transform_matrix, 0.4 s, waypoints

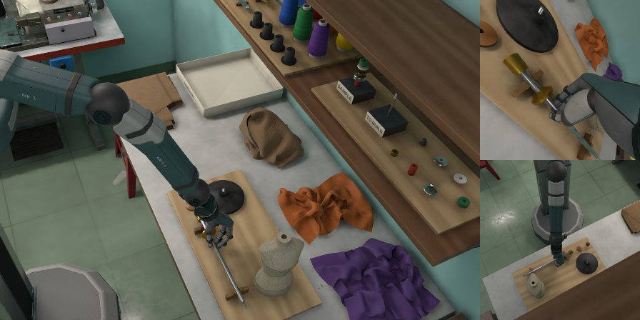R 628 -190 43, -24 -28 -93, 94 18 -29, 9, tips 15 33 124, 21 56 125, 4 57 125. Camera 410 -994 1317, 22 65 -73, 97 -25 7
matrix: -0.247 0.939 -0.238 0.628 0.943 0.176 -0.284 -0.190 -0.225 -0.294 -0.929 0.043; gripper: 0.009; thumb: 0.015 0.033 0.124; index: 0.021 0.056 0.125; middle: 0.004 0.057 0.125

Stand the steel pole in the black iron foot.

matrix: -0.252 0.939 -0.235 0.627 0.941 0.180 -0.286 -0.191 -0.226 -0.293 -0.929 0.059; gripper: 0.000; thumb: 0.017 0.054 0.117; index: 0.020 0.042 0.119; middle: 0.004 0.051 0.122
